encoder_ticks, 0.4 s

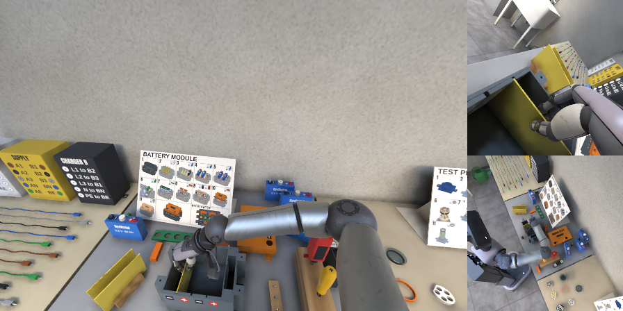R joints 96 41 67 108 -87 -30 -8, 461 20 90, 3 5 -100, 33 94 6, 1, tips 13 32 105, 20 46 105, 4 45 106, -8 36 47. Torso joints 823. Base. Head -18 32. Camera 136 -29 668, 81 -26 -53, -30 -95 0
3143,2516,2807,3277,1060,1703,1960,1,13,32,105,20,46,105,4,45,106,-8,36,47,823,0,0,2048,1846,2409

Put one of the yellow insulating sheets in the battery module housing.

3143,2516,2806,3277,1060,1703,1960,16,12,24,105,20,54,105,4,54,106,-8,35,51,823,0,0,2048,1846,2409
